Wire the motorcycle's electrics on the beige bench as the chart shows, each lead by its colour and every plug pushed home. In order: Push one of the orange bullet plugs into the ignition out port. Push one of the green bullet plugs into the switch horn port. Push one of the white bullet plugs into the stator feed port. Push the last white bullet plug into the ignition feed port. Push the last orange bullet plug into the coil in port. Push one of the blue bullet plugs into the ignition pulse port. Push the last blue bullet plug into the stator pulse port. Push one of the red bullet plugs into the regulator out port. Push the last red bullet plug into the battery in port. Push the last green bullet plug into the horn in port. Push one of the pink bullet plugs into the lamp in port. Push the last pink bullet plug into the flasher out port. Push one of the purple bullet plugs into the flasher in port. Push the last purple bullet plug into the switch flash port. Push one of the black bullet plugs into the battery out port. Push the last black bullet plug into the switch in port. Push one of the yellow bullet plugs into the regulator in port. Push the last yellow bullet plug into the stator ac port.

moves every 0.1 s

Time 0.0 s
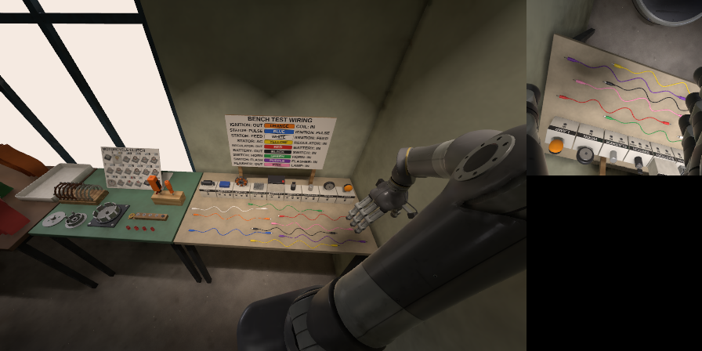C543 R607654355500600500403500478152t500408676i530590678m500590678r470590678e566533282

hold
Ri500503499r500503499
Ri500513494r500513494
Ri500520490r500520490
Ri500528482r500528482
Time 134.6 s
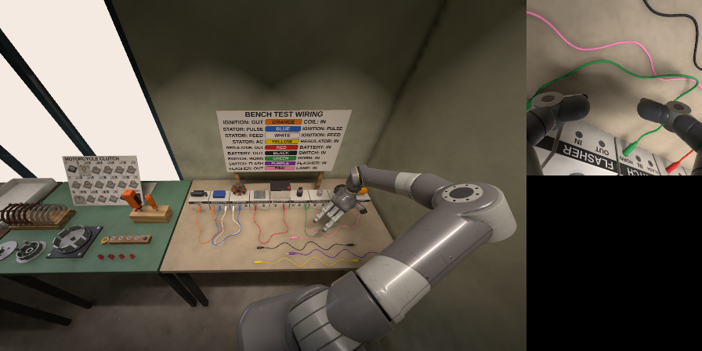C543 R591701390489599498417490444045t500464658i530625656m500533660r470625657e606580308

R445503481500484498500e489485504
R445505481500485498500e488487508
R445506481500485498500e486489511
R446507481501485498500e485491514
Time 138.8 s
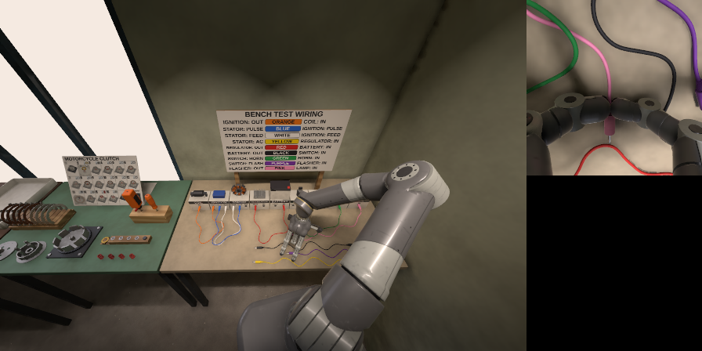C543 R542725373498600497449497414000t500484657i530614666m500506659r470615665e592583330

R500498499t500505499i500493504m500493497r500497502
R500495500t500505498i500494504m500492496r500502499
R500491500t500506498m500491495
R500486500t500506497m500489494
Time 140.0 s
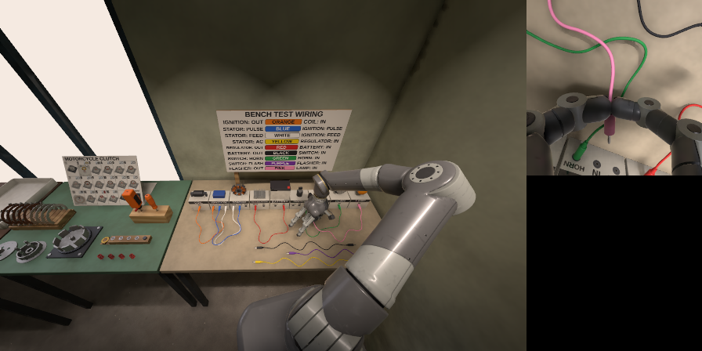C543 R564710389499600496409497459000t500485658i530606670m500506660r470611668e595577321

R530512523499527498500i500499501m500482488r500493504e504517509
R526514524500524499500
R518514525500517499500t500512493i500498501m500481487r500497502
R508513525500510499500i500497501m500480487r500497502
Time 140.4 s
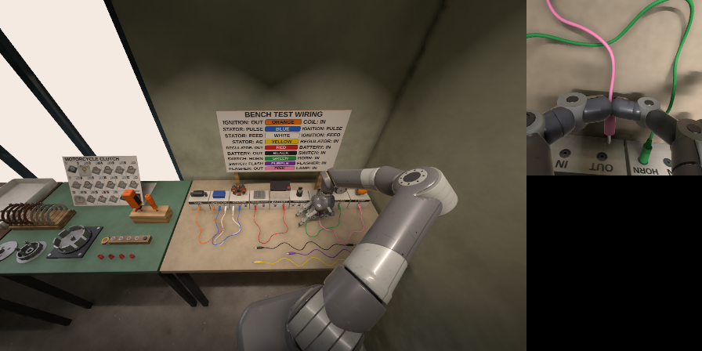C543 R574716400498600495400498490000t500486658i530604671m500506660r470605671e596586327

R501510519500505499500t500513492i500497501m500480486r500497502
R500506511i500498501m500479485r500497502
R501502504501501500500t500514491i500498501m500478484r500497501
R500500501
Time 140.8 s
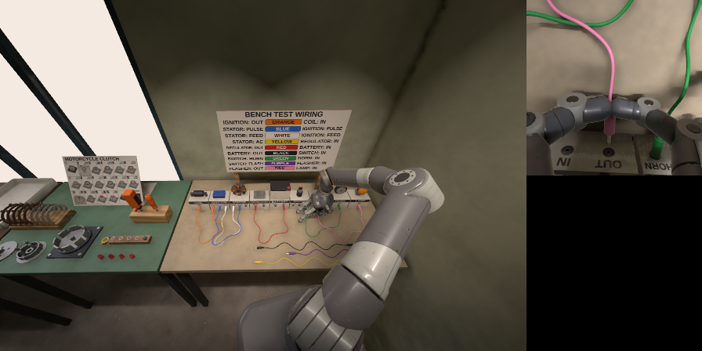C543 R574718404498600495400498494000t500485658i530601673m500506661r470601673e594590331

Rt500515490i500497502m500477483r500498501
Rt500516490m500476483r500498501
R500500501
R500500505i500497501m500475481r500497502
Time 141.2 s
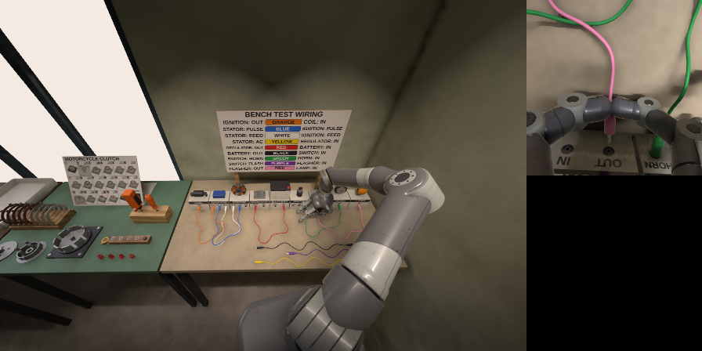C543 R574718404498600495400498494000t500486658i530599674m500506661r470599674e594590331

R499500508t500517489i500497501m500474480r500497502
R499500508
R500501506i500498501r500497501
R500502506
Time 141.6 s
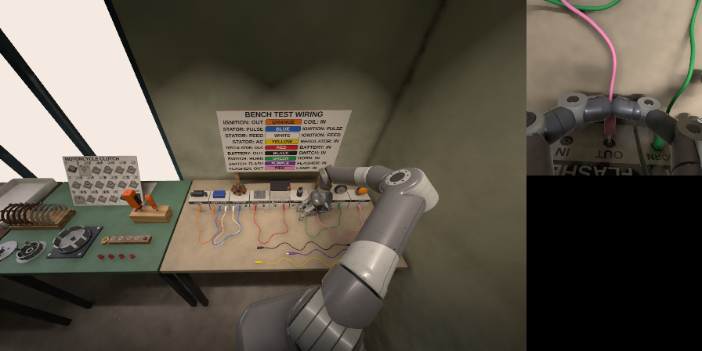C543 R574719408498600495400498494000t500486658i530596675m500506661r470595676e593591333

R499502506501499500500
R499498506504497500500
R499493507507496500500
R498491509507496500500
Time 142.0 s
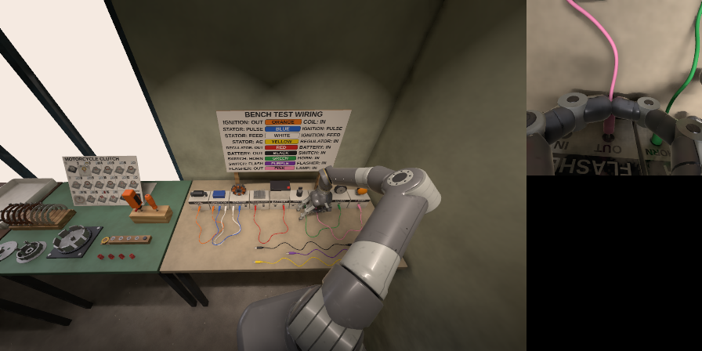C543 R574718409498600499400498491000t500486659i530595676m500506661r470595676e594591332

R497492510506496501500e505498494
R497493512505497501500e504501496
R498495513503498500500t500518488m500473480
R499496512
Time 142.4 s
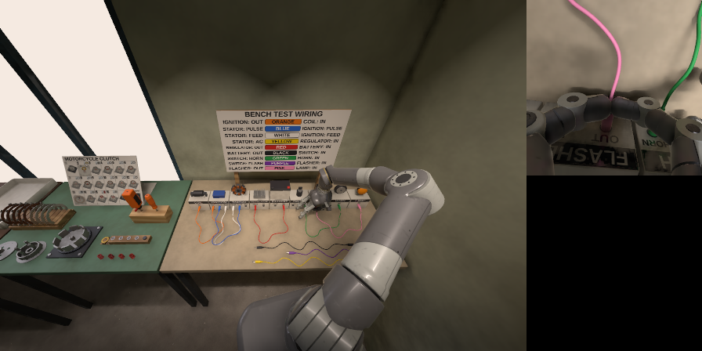C543 R573717411497600503401498487000t500485660i530595676m500506661r470595676e595591331

R499496512
hold
R499496512
hold
hold
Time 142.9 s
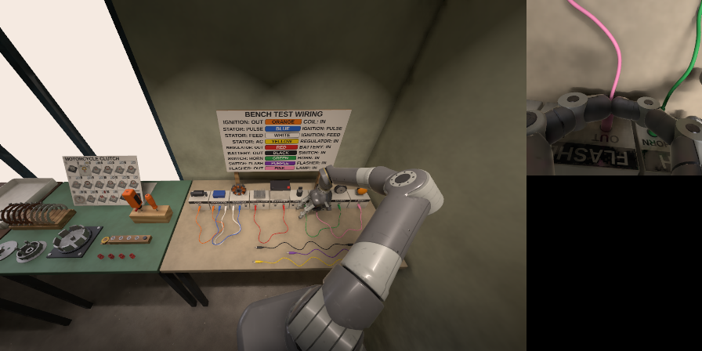C543 R573717412497600503401498488000t500486660i530595676m500506661r470595676e595591332

R499496507t500516489i500502499m500477482r500503499
R499496502t500503495i500513493m500495492r500514493
R499496501t500487498i500521488m500517498r500521488
R500496500t500482499i500523486m500522499r500516490
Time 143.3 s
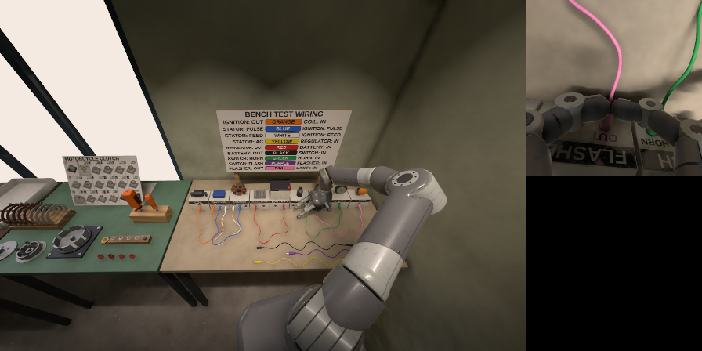C543 R573716411497600505401498487007t500481658i530610668m500511658r470610668e595590330

Rt500480500i500519487m500526501r500516489
Rt500487501m500515501r500512490
R501500499t500495500m500506500
R501497498500501500500i500502498r500503497
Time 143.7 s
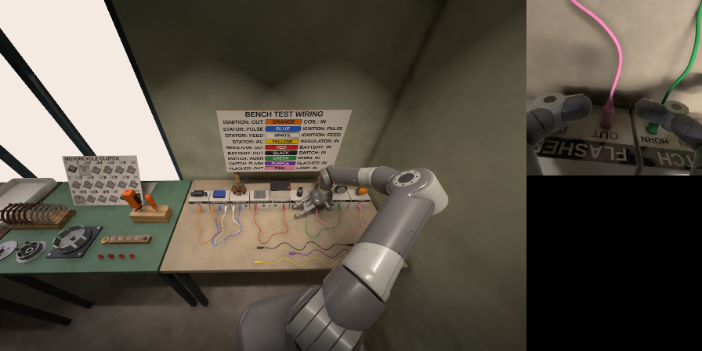C543 R573716411498600505401498487042t500466658i530623659m500531660r470620661e595589329

R500491495500502500500t500501500r500503497
R501485490500504500500t500501500r500503497
R510478481500509500500
R520475473499514500500i500503497r500503497e510476472
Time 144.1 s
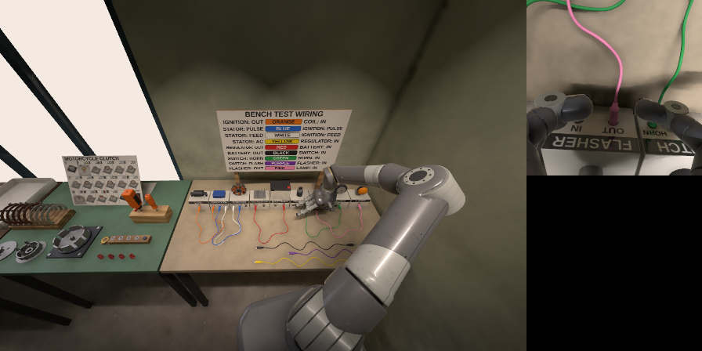C543 R577708404499600506400499498041t500467658i530623659m500531660r470618662e596582324

R529481470499521501500r500503497
R536490470499526501500r500503497
R539494470498528501500r500503497
R538495471498528501500
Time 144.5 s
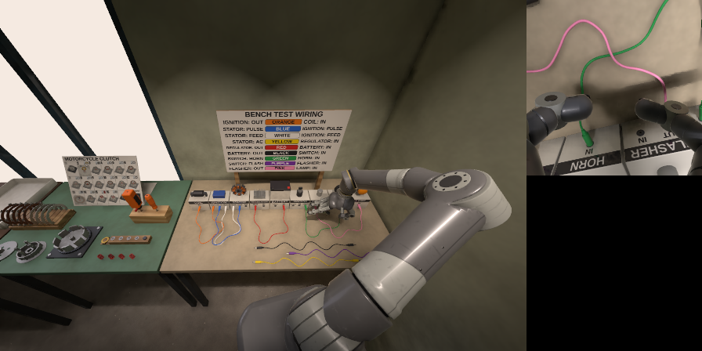C543 R592703391499600505407498537041t500467658i530622659m500531660r470616664e601574311

R539497471499527501500r500505496
R540498471499527501500e509494475
R539500471499528501500e509496476
R539501471499529501500r500505496e507496478
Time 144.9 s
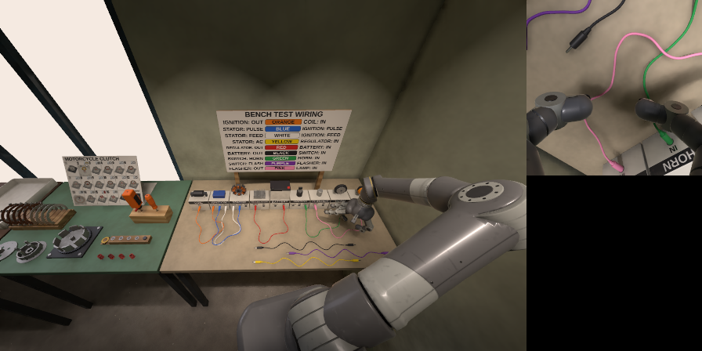C543 R610703378499600504432497573041t500467658i530622659m500531660r470620661e604571300

R539503471499528500500r500505496e506497480
R539504471500528500500
R539505471500528501500
R539507471500527501500r500502498
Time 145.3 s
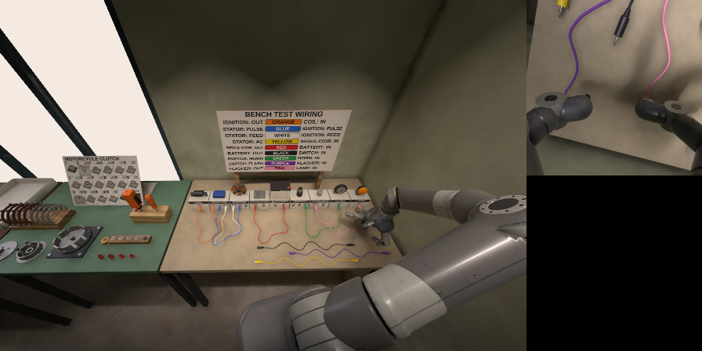C543 R625704366500600504465496594041t500467658i530622659m500531660r470623659e607570291

R537513472499524501500
R534518474500520501500
R526523480500514500500e512516492
R518526485500509500500
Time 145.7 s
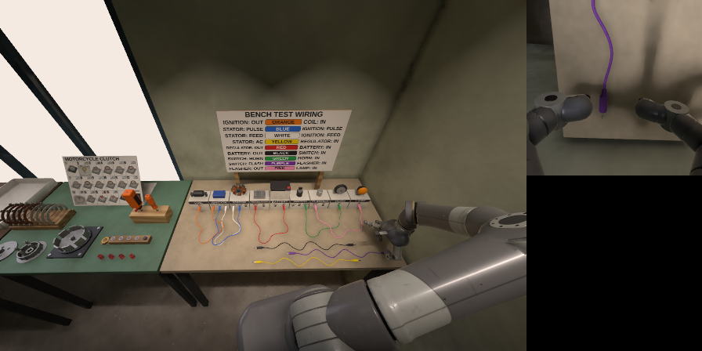C543 R641714354499600504498496600041t500467658i530622659m500531660r470623659e612576286

R510520492500505499500
R505512496500503499500
R501505499
R500501500
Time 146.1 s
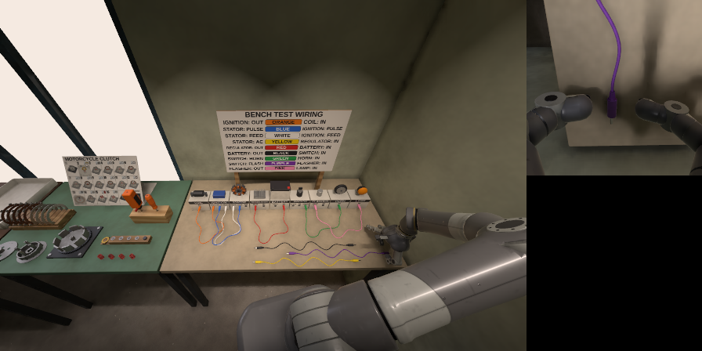C543 R643719352500600504502496600041t500467658i530622659m500531660r470623659e614580286

hold
hold
hold
R501507500t500505500i500502498m500496501r500502498
R501513500t500506500
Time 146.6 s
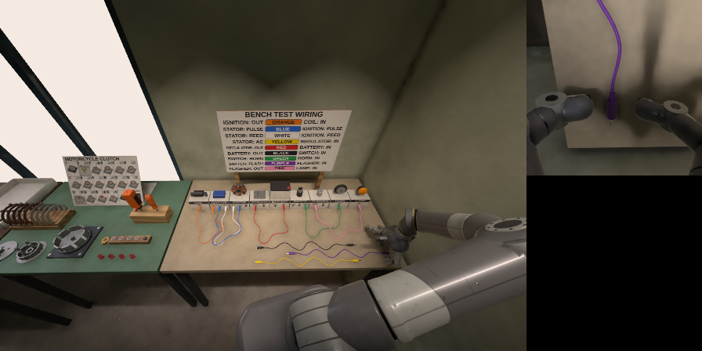C543 R643721352500600504502496600037t500469658i530622659m500529660r470622659e614580287

R501514499m500495500
R501512499t500504500m500495500
R500508500m500495500
R500505500t500503500m500495500
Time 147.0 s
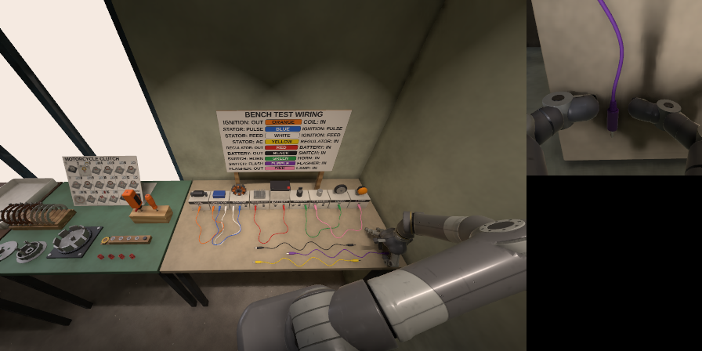C543 R644725352500600504502496600028t500473658i530621660m500524660r470622660e616584288

Rm500495500
Rt500503500m500495500
Rt500504500m500495500
Rt500504500m500495500
